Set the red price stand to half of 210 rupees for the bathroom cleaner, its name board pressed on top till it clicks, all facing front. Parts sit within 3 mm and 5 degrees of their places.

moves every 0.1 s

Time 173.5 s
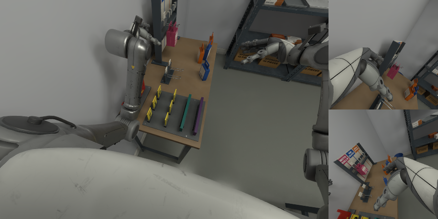C559 R581579367418550529539510592104t509490633i525612635m507613635r489613631e624605261 L486579401571549551553511416104t509510633i525388635m506387635r489387631e455631306 E518559

R499499499 L499499499
E492500
E470499
E439499
E404498
E375498
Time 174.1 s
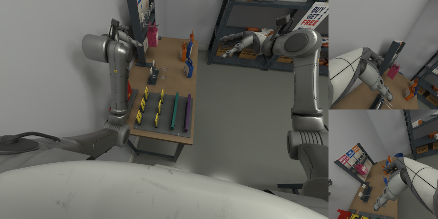C558 R554579381414550513520510597104t509490633i525612635m507613635r489613631e617605285 L454579396560549563568511427104t509510633i525388635m506387635r489387631e442631296 E507558

E355497
E346497
E349497
E364498
E391498
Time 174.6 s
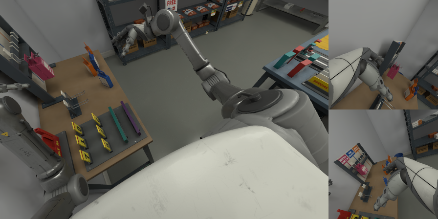C558 R439579378429550450448510585104t509490633i525612635m507613635r489613631e550605352 L355579320500549587599511494104t509510633i525388635m506387635r489387631e415631240 E463558

E425499
hold
hold
hold
hold
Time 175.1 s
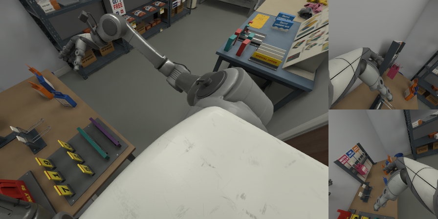C557 R404579358444550434428510568104t509490633i525612635m507613635r489613631e518605361 L338579281478549584597511520104t509510633i525388635m506387635r489387631e416631218 E448557

hold
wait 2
B500498501
B500494504
B500487509
B500479514
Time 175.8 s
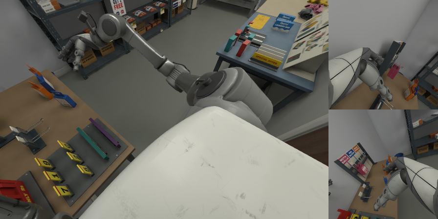C557 R403579358444550434428510568104t509490633i525612635m507613635r489613631e518605362 L338579280478549584597510520104t509510633i525388635m506387635r489387631e417631219 E448557

B500471519
B501465523
B501458528
B502452532
B502446536
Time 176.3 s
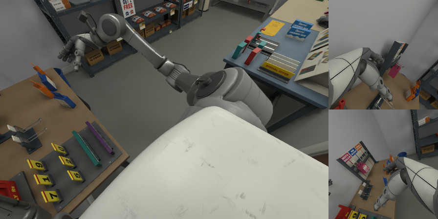C557 R403579358444550434428510568104t509490633i525612635m507613635r489613631e518605362 L338579280478549584597510520104t509510633i525388635m506387635r489387631e417631219 E448557

B502442539
B502438542
B503433545
B503429548
B503426549
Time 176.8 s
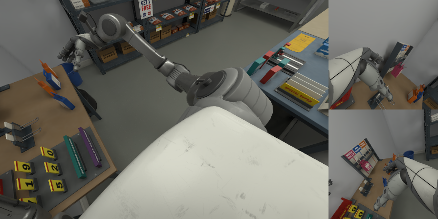C557 R403579358444550434428510568104t509490633i525612635m507613635r489613631e518605362 L338579280478549584597510520104t509510633i525388635m506387635r489387631e417631219 E448557

B503425550
B504424551
B504424552
B503424551
B503424550
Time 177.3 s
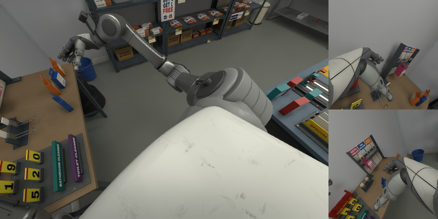C557 R403579358444550434428510568104t509490633i525612635m507613635r489613631e518605361 L338579280478549584597511520104t509510633i525388635m506387635r489387631e416631218 E448557

B503426550
B503428548
B503432546
B503436543
B503440541
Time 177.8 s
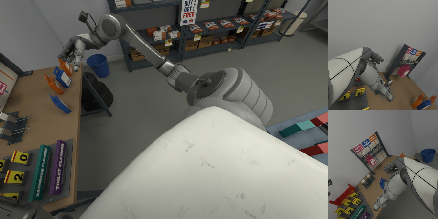C557 R403579358444550434428510568104t509490633i525612635m507613635r489613631e517605361 L338579280478549584597511520104t509510633i525388635m506387635r489387631e416631218 E448557

B502445536
B501450533
B501457529
B501463525
B501470520
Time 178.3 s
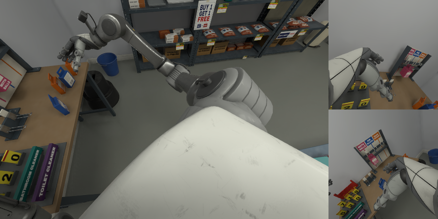C557 R403579358444550434428510568104t509490633i525612635m507613635r489613631e517605361 L338579280477549584597511520104t509510633i525388635m506387635r489387631e416631218 E448557

B500476516
B500484511
B500491506
hold
hold
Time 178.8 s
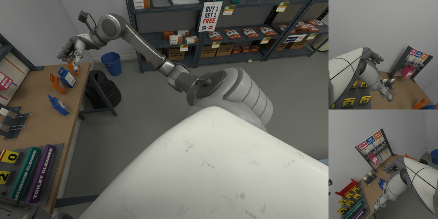C557 R403579357444550434428510568104t509490633i525612635m507613635r489613631e517605361 L338579280478549584597511520104t509510633i525388635m506387635r489387631e416631218 E448557

hold
hold
hold
E506498
E525494
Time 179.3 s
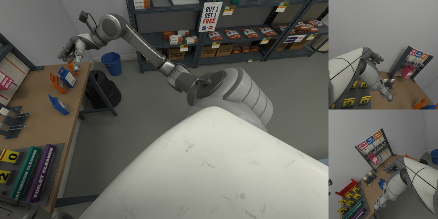C557 R404579358444550434428510569104t509490633i525612635m507613635r489613631e518605361 L338579281478549584598511519104t509510633i525388635m506387635r489387631e416631218 E449557

E553488
E585482
E615476
E640470
E657466
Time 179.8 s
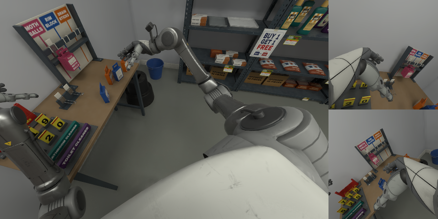C552 R465581385422550463463510592104t509490633i525612635m507613635r489613631e570607340 L372581343515549586597511477104t509510633i525388635m506387635r489387631e417633253 E473552

E666464
E665465
E654467
E635471
E609477
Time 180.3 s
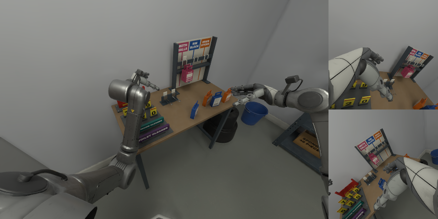C542 R588584359420550533543510590104t509490633i525612635m507613635r489613631e626610251 L494584398574549547548511413104t509510633i525388635m506387635r489387631e459636304 E521542

E576484
hold
hold
hold
hold
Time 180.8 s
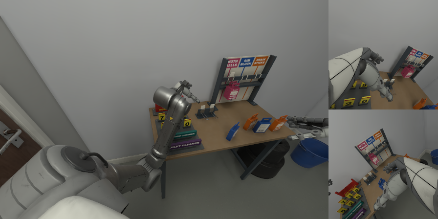C539 R618585331431550553565510575104t509490633i525612635m507613635r489613631e627611217 L538585393583549526524511404104t509510633i525388635m506387635r489387631e479637311 E536539

hold
hold
hold
L492505500499500501500t500497501i500503501m500503500r500503500e485502504
L485512500498500503500t501494501i500506501m500506500r500506500e468504509
L476521500497501505500t501491500i500509500m500509500r500509500e449505511
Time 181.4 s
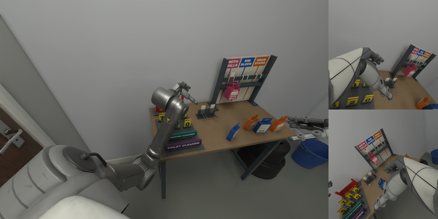C538 R618585331431550553565510575104t509490633i525612635m507613635r489613631e626611216 L534589393582552525524510403097t509505634i525393636m506392635r489391631e473638313 E536539

L469527500496501507500t502490500i500510500m500510500r500510500e449505505
L464531500496501508500t502491499i500509499m500511500r500511500e456506496
L463533499496501508500t502491500i500510500m500511500r500511500e463507490
L464534499495501508500t502490500i500510500m500511500r500511500
L463534500495501508500t502489500i500510500m500511500r500511500
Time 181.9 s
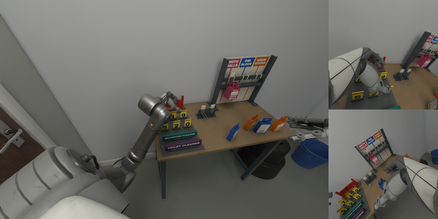C538 R618585331431550553565510575104t509490633i525612635m507613635r489613631e627611216 L517606393574564519521505402065t512490634i525409636m506409635r489409631e451641311 E536539

L463533500495501509500t502489500i500511500m500511500r500511500
L464533500495501509500t502489500i500511500m500511500r500511500
L466533500495501508500t501491501i500511500m500511500r500510500
L468532499496501507500t501491501i500505500m500505500r500505500
L471530499t500498500i500505500m500505500r500505500
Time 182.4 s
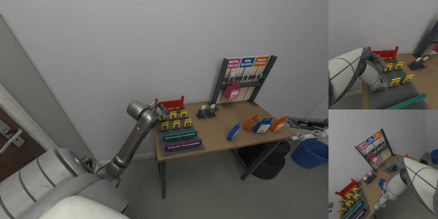C538 R618585331431550553565510575104t509490633i525612635m507613635r489613631e627611216 L499624393565575513519500402035t514475635i525423636m506424635r489423631e435642304 E536539

L474529499499500502500t501497500
R499499499 L479524499t500496499i500503500r500502500
L485517499t501488497i499506498m500503499
L492509500t500499500i500501500m500501500
Li500499500m500499500
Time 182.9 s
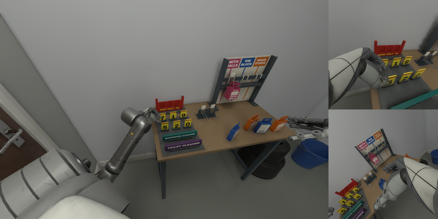C538 R618585331431550553565510575104t509490633i525612635m507613635r489613631e627611216 L491633393565575512519500402025t515469633i524428635m506428635r489426631e428644295 E536539

hold
hold
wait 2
L500498498
hold
hold
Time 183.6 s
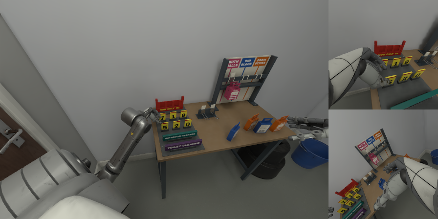C538 R618585331431550553565510575104t509490633i525612635m507613635r489613631e627611216 L491633392564575512519500402030t515472634i525427635m506426635r489426631e428644295 E536539

L499499499
hold
L500500500t500498500i500501500m500502500r500502500
L505506501t501495500i500504500m500505500r500505500
L510513502r500505500
L515518502501500500500t501496500i500504500m500505500r500505500
L516520502t501496500i500504500m500505500r500505500
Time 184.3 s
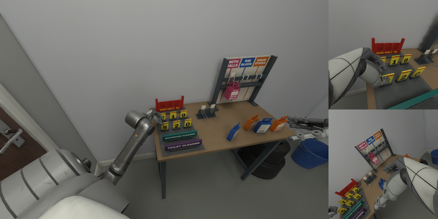C538 R618585331431550553565510575104t509490633i525612635m507613635r489613631e627611216 L496639393564575513519500402019t516467634i525431635m506432635r489432631e431645294 E536539

L514517502t501496500i500504500m500505500r500505500
L510512501t501496500i500504500m500505500r500505500
L504506500t501496500i500504500m500505500r500505500
Lt501496500i500504500m500505500r500505500
Lt501496500i500505500m500505500r500505500
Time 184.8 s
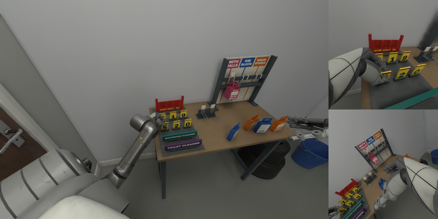C538 R618585331431550553565510575104t509490633i525612635m507613635r489613631e627611216 L499643394564575513519501402006t517460634i525438635m506440635r489440631e435646292 E536539

Lt501496500i500505500m500505500r500505500
Lt500501500i500505500m500501500r500501500
Li500505500
Lt501495498i500501499m500503498r500502499
Lt501487496i499503498m500505498
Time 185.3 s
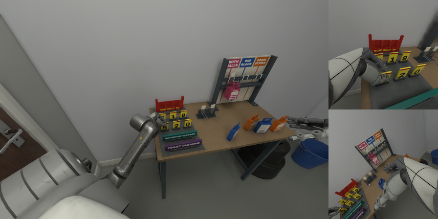C538 R618585331431550553565510575104t509490633i525612635m507613635r489613631e627611216 L499643394564575513519501402002t517460634i525442635m506442635r489441632e435646292 E536539

L500499499t502481494i498507496m500506497r500503499
Lt502482494r500503499
Lt502483494m499506497r500504498
Lt501484494i499508497m499507497
Lt501484494
Lt501484494r500503499
Lr500497500
hold
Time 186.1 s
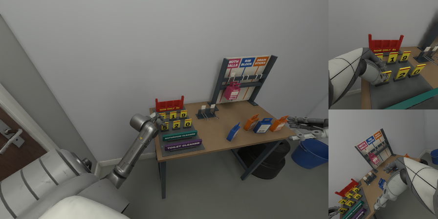C538 R618585331431550553565510575104t509490633i525612635m507613635r489613631e627611216 L499643394564575513519501402000t517458634i525442635m506442636r489441632e435646292 E536539

Lr501496500
Lr501496500
hold
Lr500497500
Lr499497500
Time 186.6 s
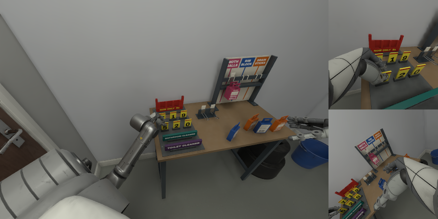C538 R618585331431550553565510575104t509490633i525612635m507613635r489613631e627611216 L499643394564575513519501402000t517458634i525442635m506441636r490435631e435646292 E536539

hold
hold
hold
L499490499e497497508
L499480500
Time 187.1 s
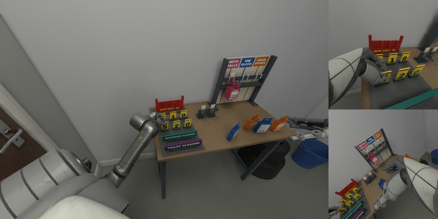C538 R618585331431550553565510575104t509490633i525612635m507613635r489613631e627611216 L499641394564575513519501402000t517458634i525442635m506441636r489433631e434646293 E536539

L499470500
L500464501
L500456503
L502452507
L509457518499500502500
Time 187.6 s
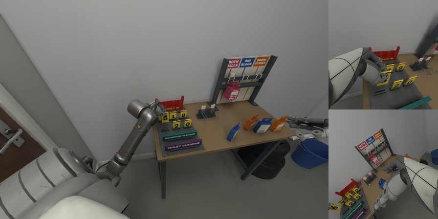C538 R618585331431550553565510575104t509490633i525612635m507613635r489613631e627611216 L500621397564575513519501402000t517458634i525442635m506442636r489433631e436642305 E536539

L517468530499499503500
L523481539500499505500
L526492543500498505500
L527496544501498505500
L527497544501498505500e526477533
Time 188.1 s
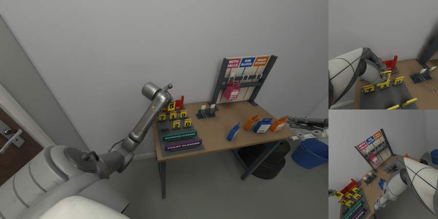C539 R618585331431550553565510575104t509490633i525612635m507613635r489613631e627611216 L512614417557581513521501402000t517458634i525442635m506442636r489433631e447631327 E536539

L527498544501498505500e526474532
L527498544501498505500e528473530
L526498545501498505500e529471529
L522499544501498504500
L512500541501498503500
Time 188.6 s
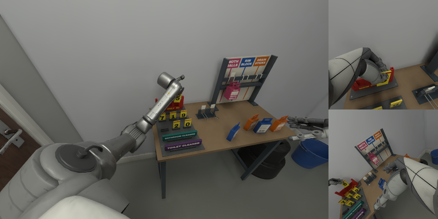C539 R618585330431550553565510575104t509490633i525612635m507613635r489613631e626611216 L525614441550585515524503403000t517458634i525442635m506442636r489433631e461617342 E536539

L503501537
L497504528
L496506518
L497505508
hold
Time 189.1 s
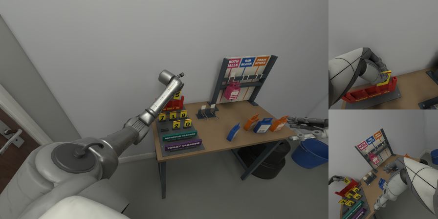C539 R618585330431550553565510575104t509490633i525612635m507613635r489613631e627611216 L524616452549586515524503403000t517458634i525442635m506442636r489433631e465609348 E536539

hold
hold
hold
hold
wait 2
L499501499501503501500
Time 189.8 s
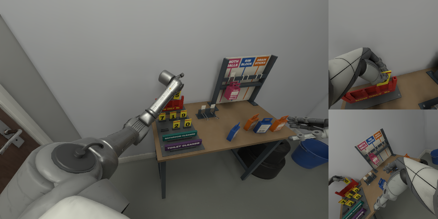C539 R618585330431550553565510575104t509490633i525612635m507613635r489613631e627611216 L524616452549586516524504403000t517458634i525442635m506442636r489433631e464610348 E536539

L499502499501506502500
L499503499
L499503499
L499505499
L499506499
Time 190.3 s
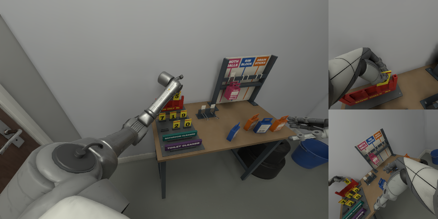C539 R618585330431550553565510575104t509490633i525612635m507613635r489613631e627611216 L524619452549586514519505402000t517458634i525442635m506442636r489433631e463610348 E536539

L499504500
L500501501
L501499502
L502499502
L503499501
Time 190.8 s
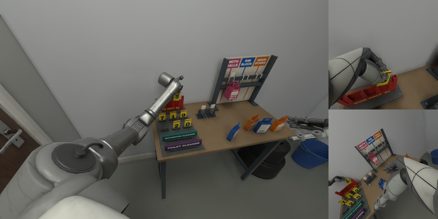C539 R618585330431550553565510575104t509490633i525612635m507613635r489613631e627611216 L525620453549586514519505402000t517458634i525442635m506442636r489433631e464610348 E536539

L504500499500500499500
L499503497501500495500
L494505496502500492500
L494504497502500493500
L497501499
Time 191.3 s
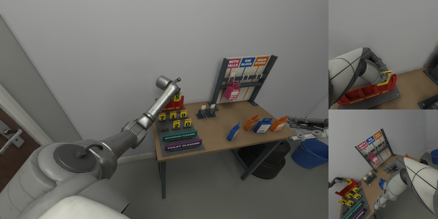C539 R618585330431550553565510575104t509490633i525612635m507613635r489613631e627611216 L524622452556582516520505402000t517458634i525442635m506442636r489433631e462613345 E536539

hold
L500499499
hold
hold
hold
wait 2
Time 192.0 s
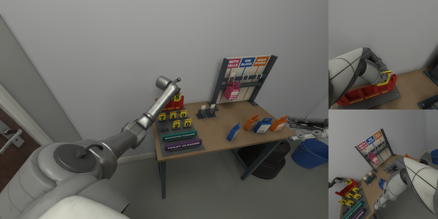C539 R618585330431550553565510575104t509490633i525612635m507613635r489613631e627611216 L524622452556582515520505402000t517458634i525442635m506442636r489433631e462613345 E536539

L497503498501500496500
L494508497502500493500
L493514497502500493500
L495516499501500495500
L498516499
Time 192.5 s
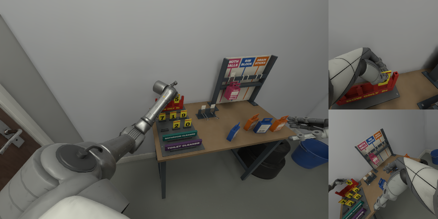C539 R618585330431550553565510575104t509490633i525612635m507613635r489613631e627611216 L522627452562576517520505402000t517458634i525442635m506442636r489433631e460618342 E536539

L500514499
L500510498
L500507498
hold
hold
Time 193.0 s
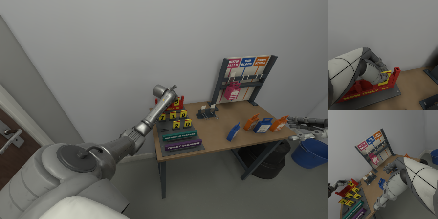C539 R618585330431550553565510575104t509490633i525612635m507613635r489613631e627611216 L523632452563576517520505402000t517458634i525442635m506441636r489433631e460619340 E536539

L499499499
hold
Lt502488496i499506498m500505498r500497500
Lt501496499i500502499m500502499r500499500
L500497499t500501500i500499500m500499500
L500495499
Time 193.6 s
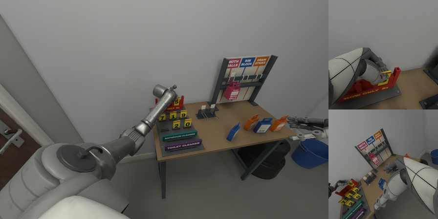C539 R618585330431550553565510575104t509490633i525612635m507613635r489613631e627611216 L523632452563576517520505402003t517459634i525440635m506440636r489432631e460619340 E536539

L499492499t500501500i500499500m500499500r500499500
L499485499i500499500
L500477497t500502500i500497500m500497500r500497500
L501471489500500498500t499507500i500494500m500492500r500494500e496496504
L502471479499501496500t498510500i500491500m500490499r500491500e494502498
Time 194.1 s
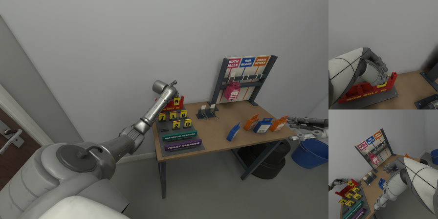C539 R618585330431550553565510575104t509490633i525612635m507613635r489613631e626611216 L523622449564575517520505402013t516464634i525435635m506435636r489427631e459618341 E536539

L504482463497501494500t498511500i500490500m500489499r500491500e493515486
L506495450497502493500t499506500r500495500
L508506443i500496500m500497500r500499500
L508510442499501498500t500501500r500502500
L509513443
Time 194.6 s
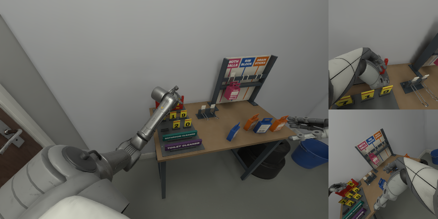C539 R618585330431550553565510575104t509490633i525612635m507613635r489613631e627611216 L526622424569571514519501402030t515472634i525427635m506426635r489422631e455630328 E536539

L508514443r500503500
L508516446
L507519451r500503500
L506521464
L503519479
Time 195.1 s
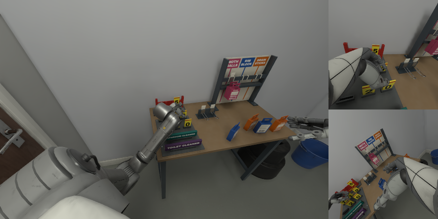C538 R618585331431550553565510575104t509490633i525612635m507613635r489613631e627611216 L530631401569571514519501402030t515472634i525427635m506426635r489425631e455642309 E536539

L501512490
hold
hold
hold
hold
